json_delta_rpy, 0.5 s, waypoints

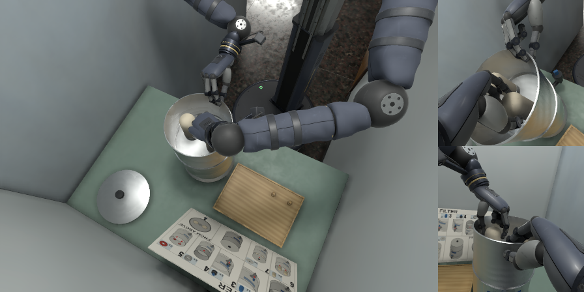R 456 69 302, 47 54 -70, 87 -12 49, 0, tips 14 40 124, 23 55 125, 5 53 126, -10 43 56, -22 42 51. L 543 133 287, 0 0 -100, 7 100 0, 28, tips 15 -18 124, 14 -78 125, 7 -44 65, -10 -41 58, -21 -41 52. Base. Camera 690 396 995, -18 -30 -94, -75 66 -6

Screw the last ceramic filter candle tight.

{"right": {"position": {"x": 0.4, "y": -0.4, "z": 0.5}, "rotation": {"roll": 0.0, "pitch": -0.3, "yaw": -0.1}, "thumb": {"thumb_x": 2.2, "thumb_y": 19.5, "thumb_z": -7.9}, "index": {"index_x": -1.9, "index_y": -11.1, "index_z": -4.5}, "middle": {"middle_x": -0.1, "middle_y": -11.1, "middle_z": -5.9}, "ring": {"ring_x": -0.2, "ring_y": -0.1, "ring_z": -0.3}, "little": {"little_x": 0.7, "little_y": -0.9, "little_z": 0.8}}, "left": {"position": {"x": 0.5, "y": 0.2, "z": -0.3}, "rotation": {"roll": 0.1, "pitch": -0.5, "yaw": 18.2}, "grip": 0.37, "thumb": {"thumb_x": -0.2, "thumb_y": 4.4, "thumb_z": 0.1}, "index": {"index_x": 0.1, "index_y": -4.8, "index_z": 0.1}, "middle": {"middle_x": 0.0, "middle_y": 0.0, "middle_z": 2.1}, "ring": {"ring_x": 0.0, "ring_y": 1.1, "ring_z": 1.6}, "little": {"little_x": -0.1, "little_y": 1.1, "little_z": 1.6}}, "base": {"forward": 0.2, "left": 0.0, "turn_left": 0.0}}
